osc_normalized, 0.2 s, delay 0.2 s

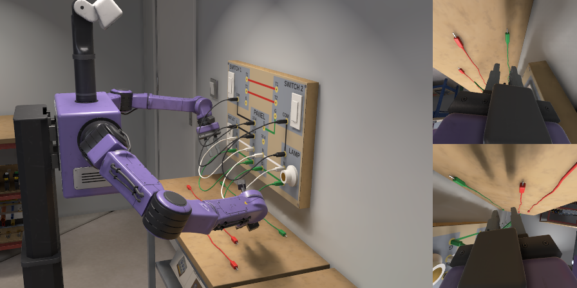R 506 -173 902, 24 77 -58, -94 5 -32, 27. L 590 374 964, 16 -41 -90, 96 -15 25, 24. Camera -63 -1507 1563, 32 91 -27, 94 -33 2

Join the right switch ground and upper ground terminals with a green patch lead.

[0.270, -0.019, -0.076, 0.090, 0.062, -0.059, 0.43, 0.056, 0.005, -0.175, -0.060, 0.042, 0.087, 0.50]
